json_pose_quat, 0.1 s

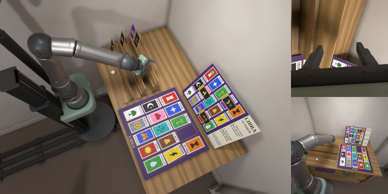R 557 -96 993, 68 7 -73, 68 31 66, 72. Camera 301 -595 1860, 16 35 -92, 91 -41 0
{"arm": {"position": [0.557, -0.096, 0.993], "rotation": [0.278, 0.534, 0.761, 0.241], "gripper": 0.072}}

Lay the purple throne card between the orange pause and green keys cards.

{"arm": {"position": [0.557, -0.053, 0.999], "rotation": [0.293, 0.476, 0.801, 0.214]}}
